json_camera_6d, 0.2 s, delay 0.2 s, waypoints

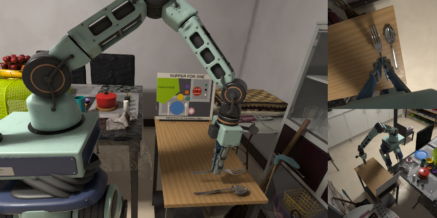R 185 205 652, -7 91 40, 10 41 -91, 7. Base. Camera 1248, 6 -91 -41
{"arm": {"position": [0.185, 0.205, 0.652], "rotation": [0.992, 0.021, 0.121, 0.102, 0.406, -0.908], "gripper": 0.007}, "base": [0.000, 0.000, 0.000]}

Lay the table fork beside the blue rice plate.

{"arm": {"position": [0.162, 0.168, 0.656], "rotation": [0.992, 0.011, 0.130, 0.114, 0.407, -0.906], "gripper": 0.000}, "base": [0.000, 0.000, 0.000]}
